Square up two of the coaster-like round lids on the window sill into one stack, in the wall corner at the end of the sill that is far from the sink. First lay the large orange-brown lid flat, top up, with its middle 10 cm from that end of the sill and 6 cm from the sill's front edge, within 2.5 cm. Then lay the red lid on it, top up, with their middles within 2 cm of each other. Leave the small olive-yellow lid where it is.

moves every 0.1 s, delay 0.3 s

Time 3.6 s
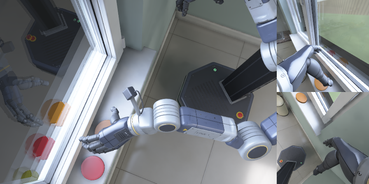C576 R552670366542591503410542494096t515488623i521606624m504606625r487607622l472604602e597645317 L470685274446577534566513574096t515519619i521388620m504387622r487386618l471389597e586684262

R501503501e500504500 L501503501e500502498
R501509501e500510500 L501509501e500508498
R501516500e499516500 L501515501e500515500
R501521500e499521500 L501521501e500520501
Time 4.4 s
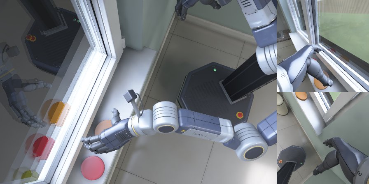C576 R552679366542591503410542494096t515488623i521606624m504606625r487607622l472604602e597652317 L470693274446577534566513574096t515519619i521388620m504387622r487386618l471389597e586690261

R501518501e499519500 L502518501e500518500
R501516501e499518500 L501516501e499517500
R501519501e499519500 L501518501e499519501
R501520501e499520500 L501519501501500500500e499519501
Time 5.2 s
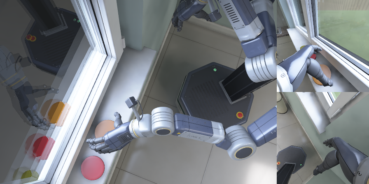C576 R552698366542591503410542494096t515488623i521606624m504606625r487607622l472604602e598670317 L471712274446577534566513574096t515519619i521388620m504387622r487386618l471389597e586709261

R501516501e498518500 L501515501e498518500
R501511501e498513501 L501510501e498513500
hold
R501500501
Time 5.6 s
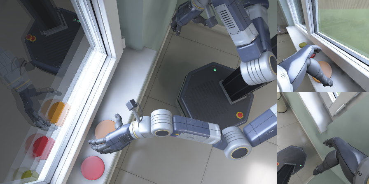C576 R552706366542591503410542494096t515488623i521606624m504606625r487607622l472604602e597679317 L471720274446577534566513574096t515519619i521388620m504387622r487386618l471389597e586717261

hold
hold
hold
L500509500
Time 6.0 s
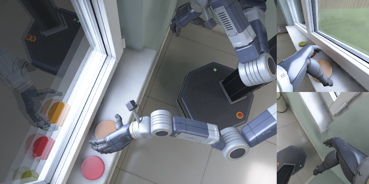C576 R552708366542591503410542494096t515488623i521606624m504606625r487607622l472604602e597682317 L471722274446577534566513574096t515519619i521388620m504387622r487386618l471389597e586721261

L500518500
L501522500
L501521500t500496502i500503502m500504502r500504502l500505503
L501518500t500494503i500504503m500505503r500505503l500505504
L501514501i500504503m500505503l500505504
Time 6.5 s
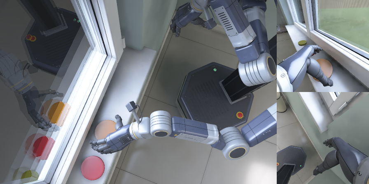C576 R552708366542591503410542494096t515488623i521606624m504606625r487607622l472604602e597682317 L470726274446577534566513574096t515519619i521388620m504387622r487386618l471389597e587723261

L501507501t500498501i500502501m500501500r500503502
L501503501499500500500t499492502i500505501m500502500r500502501
Lt498484504i500508503m500504501
L500503502t498480505i500509503m500506502r500506501l501504502
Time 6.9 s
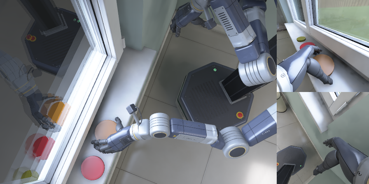C576 R552708366542591503410542494096t515488623i521606624m504606625r487607622l472604602e597682317 L470734273446577535566513574096t516515622i521391623m504392624r487391620l471393601e588727262

hold
L500503500t497486503i500506502m500504501r500507500l500504502
L500499500t496486502i500506501m500508500r499509500l500505503
L501495500m500509500
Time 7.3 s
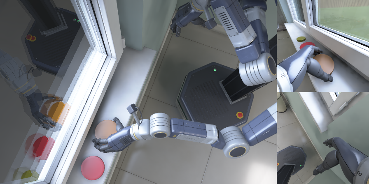C576 R552708366542591503410542494096t515488623i521606624m504606625r487607622l472604602e597682317 L471734274446577535566513574095t519507624i521398625m504395625r488393621l472396602e589727262

L501489501t497489501m500511500r500503501
L501483501r501504501
L501484502
L501488501t499488502r500503501
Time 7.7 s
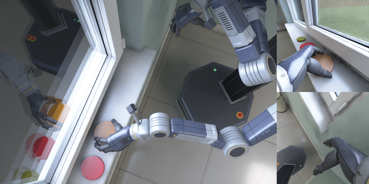C576 R552708366542591503410542494096t515488623i521606624m504606625r487607622l472604602e597682317 L470733273447577534566513574084t518501626i521407628m503396625r487398621l472402606e588726262

L501493501
hold
hold
hold
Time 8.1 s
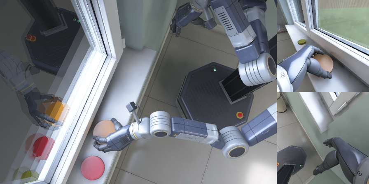C576 R552708366542591503410542494096t515488623i521606624m504606625r487607622l472604602e597682317 L470727274446577534566513574084t517501626i521408628m503397625r487399621l472403606e587724262

L504499508e500499498
L508498517t500487502r501502500
L512496529500501500500
L516496540
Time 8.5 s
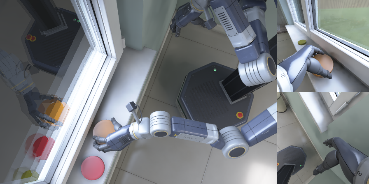C576 R552708366542591503410542494096t515488623i521606624m504606625r487607622l472604602e597682317 L470727274446577534566513574084t517502626i521408628m503397625r487398621l472403606e587724262

L518497546500502500500
L519498548
L519499548500502500500
L519499549500502500500e496504514
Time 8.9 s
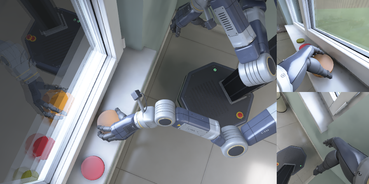C576 R552708366542591503410542494096t515488623i521606624m504606625r487607622l472604602e597682317 L475726285446577534566513574084t518502626i521408628m503397625r487398621l472403606e587726264

L519500549500502500500e495502514
L519500548500502500500e495502517
L519499548500502500500e494501519
L519499547500502500500e494500520
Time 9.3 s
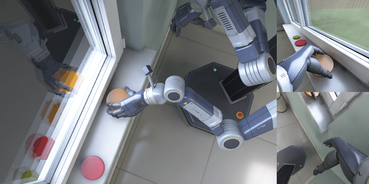C576 R552708366542591503410542494096t515488623i521606624m504606625r487607622l472604602e597682317 L483725307447577536568514572084t518502626i521408628m503397625r487398621l472403606e586729270

L517501543500502499500e494499519
L515503537
L511508525500501500500
L507513514
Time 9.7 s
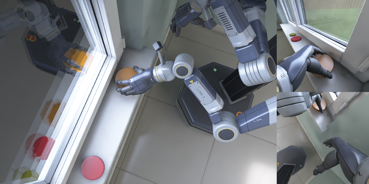C576 R552708366542591503410542494096t515488623i521606624m504606625r487607622l472604602e597682317 L492725328448577537570514570084t518502626i521408628m503397625r487398621l472403606e584730278

L503515506
L501513502t499488501i499501500m502510501r500503501
L501510500
L501508500
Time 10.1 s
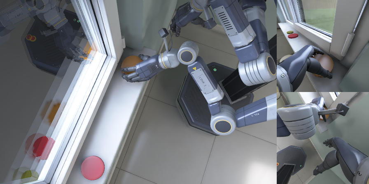C576 R552708367542591503410542494096t515488623i521606624m504606625r487607622l472604602e597682317 L496729340449577538571513569084t518502626i521408628m503397625r487398621l472403606e583732284

L501505500
hold
hold
hold
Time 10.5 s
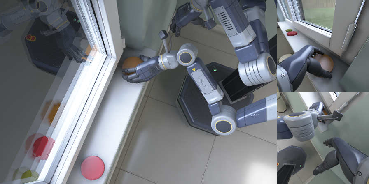C576 R552708366542591503410542494096t515488623i521606624m504606625r487607622l472604602e597682317 L496734340449577538571514569083t519501626i520409628m504397625r488398621l472403606e585734284

L500501500t499495501m500505501r500501500
L500499500t500499500m500500501r499500500
L501498500t500501500i500498500m500498500r500498500l500499499
L501497501t500502500i500497500m500497500r500497500l500497499
L501497501t500503499i500496499m500496498r500497500l500496498
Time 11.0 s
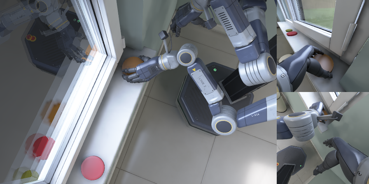C576 R552708366542591503410542494096t515488623i521606624m504606625r487607622l472604602e597682317 L496734340449577538571514569084t520501626i520409628m504396626r488398621l472403606e585734284

L501497500t499509497i500490497m500493496r500492498l500491495
L501496500t497512495i500487495r500492497
L501495500t496512495i501484494m500497498l500493496
L501489500i501488495l500495497
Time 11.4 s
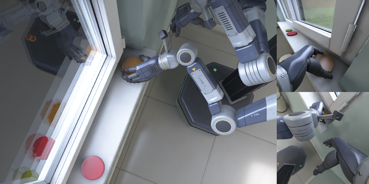C576 R552708366542591503410542494096t515488623i521606624m504606625r487607622l472604602e597682317 L496733340449577538571513569089t520504625i520406628m504392625r488395621l472400605e585734284

L501483499i501491496e494490498
L499480493
L495481484500499500500t499501500
L490488471501497501500i500495497
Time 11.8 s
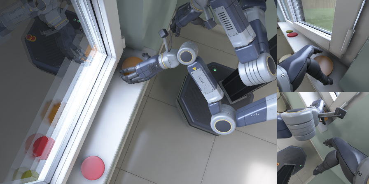C576 R552708366542591503410542494096t515488623i521606624m504606625r487607622l472604602e597682317 L496729340449577538571513569096t516516620i521395624m504388622r488388618l472391599e584733284

L485495460501496501500t500498502i501500500m500503502r500504502l500504503
L483500454500495501500t500496502i500501500m500504503r500504503
L483499452500495501500t500497502m500499500r500504502e505499480
L483499452500495501500t500497501i500498499m500502501e505497480
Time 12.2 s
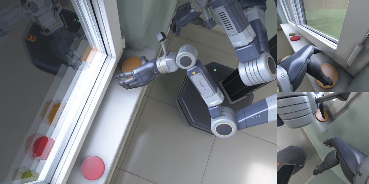C576 R552708367542591503410542494096t515488623i521606624m504606625r487607622l472604602e597682317 L493723330447576537569513571096t515517620i521393624m504388622r488388618l472391599e582729281

L483499452500495501500e504497483
L483499453500495501500e504496485
L482499453501496501500
L482499452500495502500
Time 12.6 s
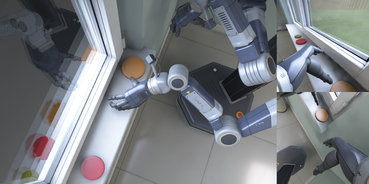C576 R552708366542591503410542494096t515488623i521606624m504606625r487607622l472604602e597682317 L484723309444576533564514576096t515514622i521398625m504390624r488392621l472395602e585729273

L483499452500495502500
L483499453500495501500
L483499453500495501500
L483499454500495501500e496485491
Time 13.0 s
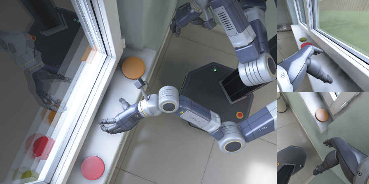C576 R552708366542591503410542494096t515488623i521606624m504606625r487607622l472604602e597682317 L476723287440575530558514580096t515513623i521398625m504392624r488392621l472395602e586727267

L483498453500495501500e495482492
L483498453500495502500e493481495
L483498455501495502500
L485499460500496501500
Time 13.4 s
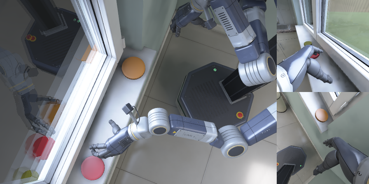C576 R552708366542591503410542494096t515488623i521606624m504606625r487607622l472604602e597682317 L467723265438574526552515584096t515513623i521398625m504392625r488392621l472395602e585722263

L488499468500497501500
L492499479500497501500
L496499488
L499499495
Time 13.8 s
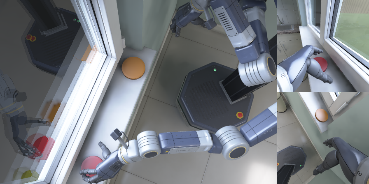C576 R552708366542591503410542494096t515488623i521606624m504606625r487607622l472604602e597682317 L459723246435573522547515587096t515513623i521398625m504392625r488392621l472395602e582713261

hold
hold
L501499501
hold
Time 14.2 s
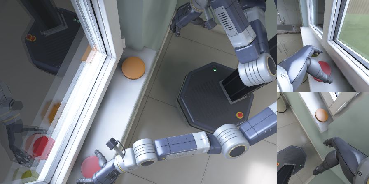C576 R552708366542591503410542494096t515488623i521606624m504606625r487607622l472604602e597682317 L457723240434572521545515588096t515513623i521398625m504392625r488392621l472395602e580708262

hold
hold
hold
L502499502
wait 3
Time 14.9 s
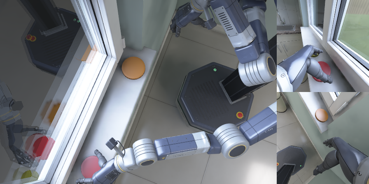C576 R552708366542591503410542494096t515488623i521606624m504606625r487607622l472604602e597682317 L457722240434572521545515588096t515513623i521397625m504392625r488392621l472395602e580708263

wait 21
L502507501
L502516501499499500500
L502520501
L502519502t500495502i500502501m500504501r500503501l500504502
L502516501m500505501
